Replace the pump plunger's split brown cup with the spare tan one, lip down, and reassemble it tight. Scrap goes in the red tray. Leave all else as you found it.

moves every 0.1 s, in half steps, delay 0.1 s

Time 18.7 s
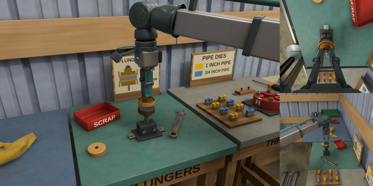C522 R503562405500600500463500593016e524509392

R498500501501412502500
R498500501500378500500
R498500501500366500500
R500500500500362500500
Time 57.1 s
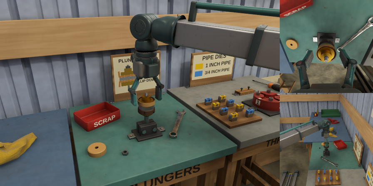C522 R503569405500600500590500543076e524515391

R500500500
hold
hold
hold
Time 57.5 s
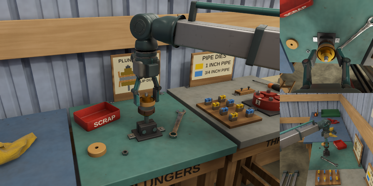C522 R503569405500600500590500543056e524515391

hold
R500474500
R500446500
R499420503
R504414511
R509438545
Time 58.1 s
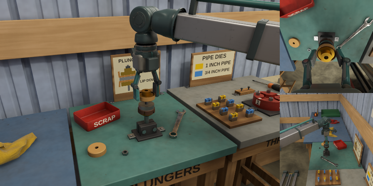C522 R503561405500600500590500543056e524506392

R518474582
R521522600
R523560604
R522586598
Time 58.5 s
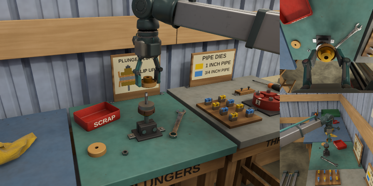C522 R505557415500600500590500543056e525504401

R521598591
R520604590
R519606585
R517608577
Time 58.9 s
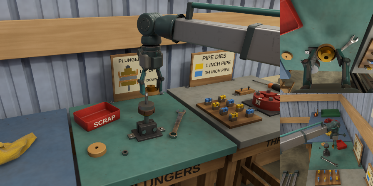C522 R509574432500600500590500543056e528521418

R514606563
R510594543
R505580522
R502560508
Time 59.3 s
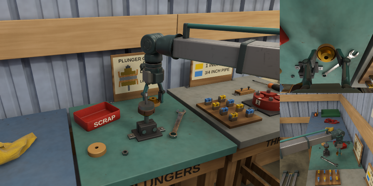C522 R511591442500600500590500543056e530535425

R501546502
R501526502
hold
R500504500
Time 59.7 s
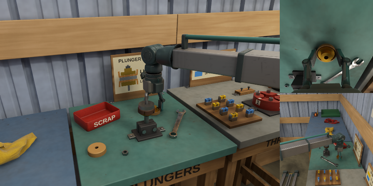C522 R511598443500600500590500543056e530540425

hold
hold
R500502500500500500512
hold
hold
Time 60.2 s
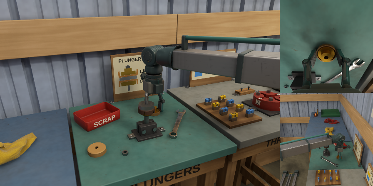C522 R511598443500600500590500543060e530541426

hold
R500482500
R500450500
R498416488500500500504
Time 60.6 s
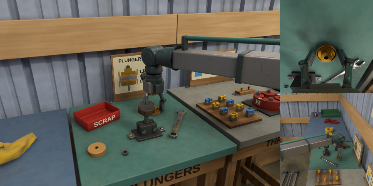C522 R511598443500600500590500543068e530540426

R493390467
R490380444
R484380425
R482384414
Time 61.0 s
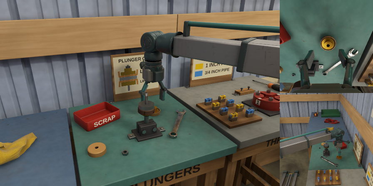C522 R510583439500600500590500543072e529527422

R481386408
R480392401
R479402395
R478436393
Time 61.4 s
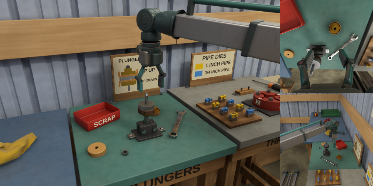C522 R507564424500600501590500543072e527510409

R478484398
R482536418
R488574449
R495586478
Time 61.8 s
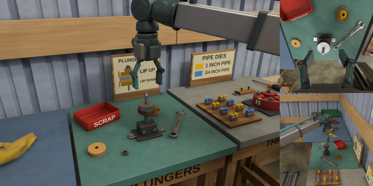C522 R504560407500600501590500543072e524508392

R498578492
R499554498
R499530498
hold
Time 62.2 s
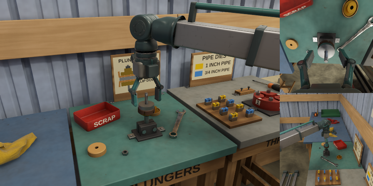C522 R503571405500600500590500543072e524516391

hold
R500502500500500500471
hold
hold
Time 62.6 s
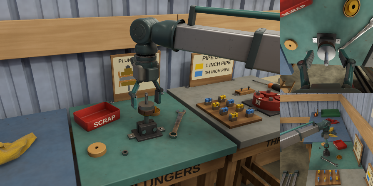C522 R503572405500600500590500543072e524518391

hold
hold
hold
hold
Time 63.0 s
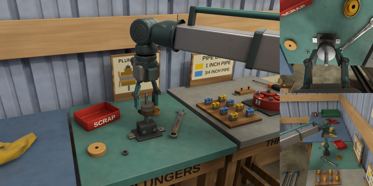C522 R503572405500600500590500543051e524518391

hold
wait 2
R500472500
R500444500
R500416500
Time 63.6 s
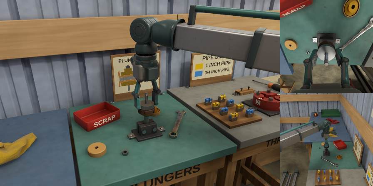C522 R503571405500600500590500543051e524517391

R497404499
R477412499
R452430499
R424478499
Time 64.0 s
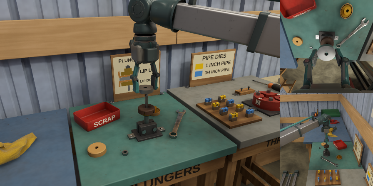C522 R502556405500600500590500543051e523505391

R406528499
R406574499
R412602498
R422618500
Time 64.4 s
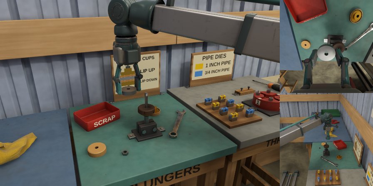C522 R486563405500600500590500543051e507510392

R427624499
R434624500
R442622498
R461608499
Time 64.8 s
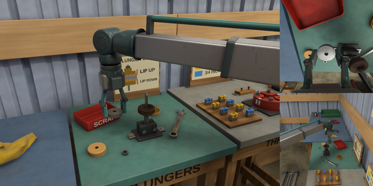C522 R475581405500600500590500543051e499523393

R479590500
R493568499
R500550500
R500528500
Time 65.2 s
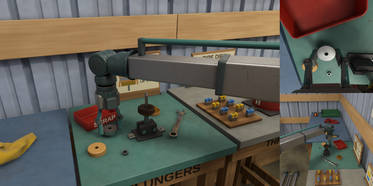C522 R472597405500600500590500543051e494539393

R500514500
hold
hold
R500502500500500500512
hold
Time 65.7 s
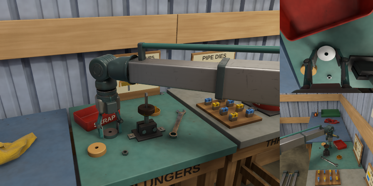C522 R472598405500600500590500543051e494541393

hold
hold
hold
hold
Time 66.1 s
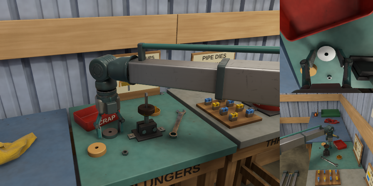C522 R472599405500600500590500543063e494541393

R500494500
R500470500
R503438501500500500513
R513408499
R528388501
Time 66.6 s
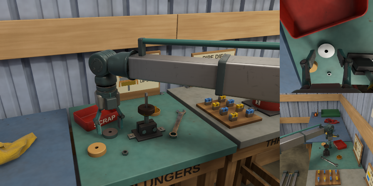C522 R472593405500600500590500543064e494537393

R546380500
R557378500
R566382500
R569384501
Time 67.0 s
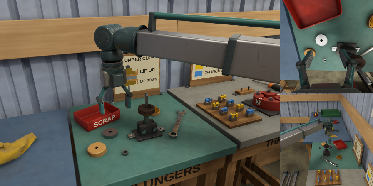C522 R479574405499600500590500543076e500521392

R575388500
R581398501
R594434501
R601480501
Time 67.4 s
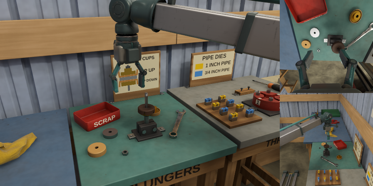C522 R491556405499600500590500543076e511505392

R578540500
R546586500
R516606500
R504602500
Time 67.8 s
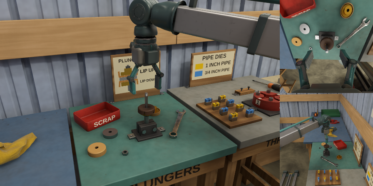C522 R503565405500600500590500543076e524511391

R500582500
R500562500
R500538500
hold
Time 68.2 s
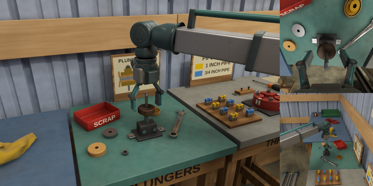C522 R503575405500600500590500543076e524520391

hold
R500500500500500500476
hold
R500500500
hold
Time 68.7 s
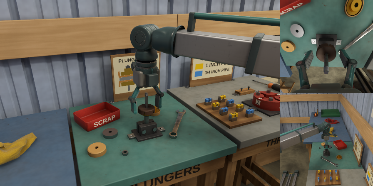C522 R503577405500600500590500543076e524522391

hold
hold
hold
hold
R500472500
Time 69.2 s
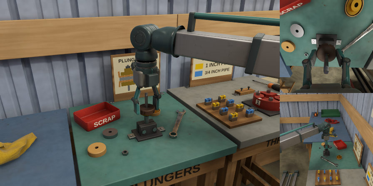C522 R503577405500600500590500543056e524522391

R500444500
R500416500
R500404500
R495402503
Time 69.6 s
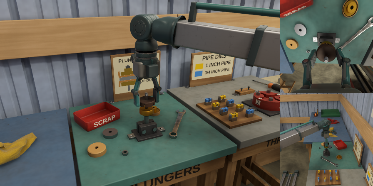C522 R503566405500600500590500543056e524512391

R484408509
R453436526
R418470543
R394510556
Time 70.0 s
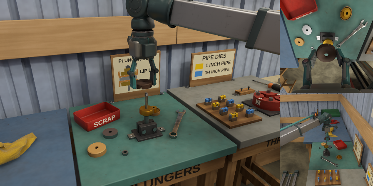C522 R499554407500600500590500543056e522503393

R385538561500498500500
R383556562
R383564562
R385570561500498500500
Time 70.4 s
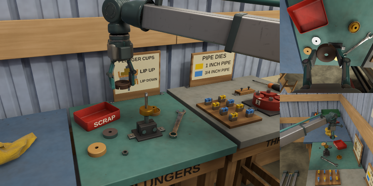C522 R479561418500600500590500544056e499508405

R388570562
R393576559
R404580553501498502500
R429584537
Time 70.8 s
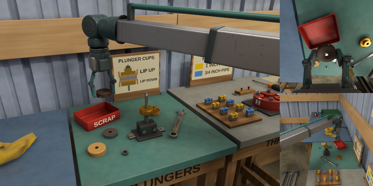C522 R463572427500600500590500544056e486515412

R459578520
R482556508
R495530503
hold
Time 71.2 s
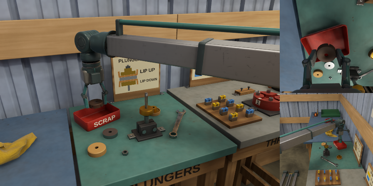C522 R456583430500600500589500545056e477527417

hold
hold
hold
R500526500
R500550500
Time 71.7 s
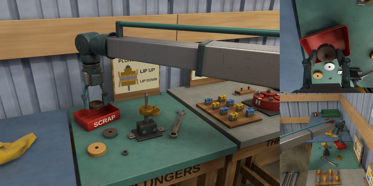C522 R456585430500600500589500545056e477528417

R500564500
R500562500
R500552500
R500542500
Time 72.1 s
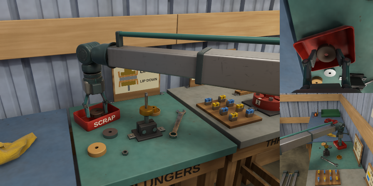C522 R456594430500600500589500545056e477535417

R500526500
hold
hold
hold
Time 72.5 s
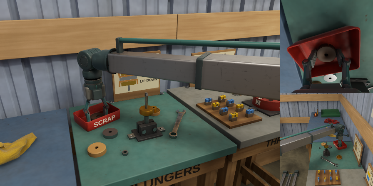C522 R456598430500600500589500545056e477540417

hold
R500500500500500500511
hold
hold
hold
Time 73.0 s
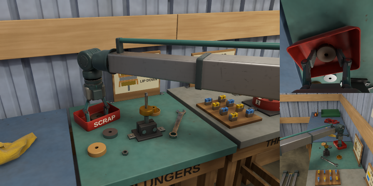C522 R456598430500600500589500545064e477540417

R500496500
R500470500
R500440496500500500509
R504412477
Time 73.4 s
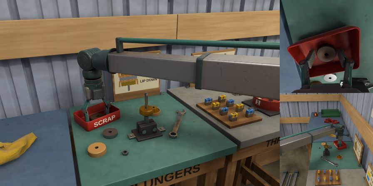C522 R456597430500600500589500545067e477539417

R508404452
R515426419499502498500
R518454392
R522480374
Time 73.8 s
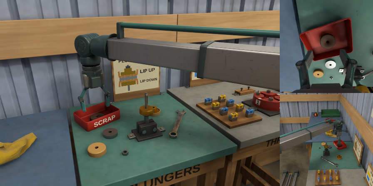C522 R457582422500600500589500545076e479525407

R522492367500502500500
R523498364
R524502366500502500500
R522516374
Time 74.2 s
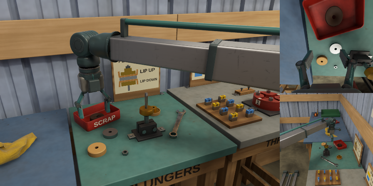C522 R461581401500600500590500544076e484525387

R520530386500502500500
R515546419
R508552452
R505540479
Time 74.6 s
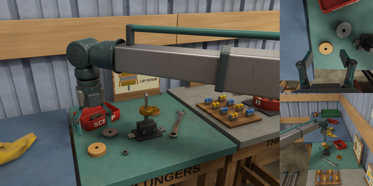C522 R464584385500600501590500543076e487528375

hold
R501508497
hold
hold
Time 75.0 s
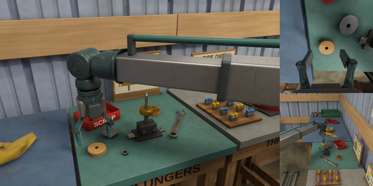C522 R464589382500600501590500543076e487532372

hold
R500522500
R501544502
R501556502
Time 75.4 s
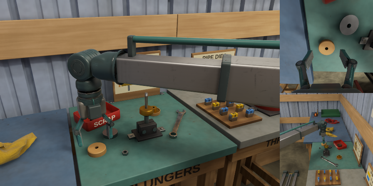C522 R464591382500600500590500543076e487533372

R501550502
R500532500
hold
R500506500
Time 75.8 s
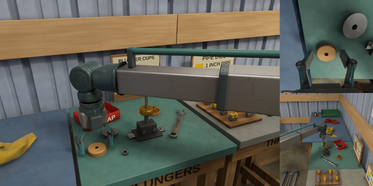C522 R464599382500600500590500543076e487541373

R500502500500500500476
hold
hold
hold
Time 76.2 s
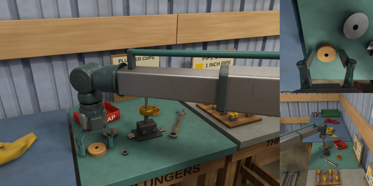C522 R464599382500600500590500543069e487541373

hold
hold
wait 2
R500466500
R504432503
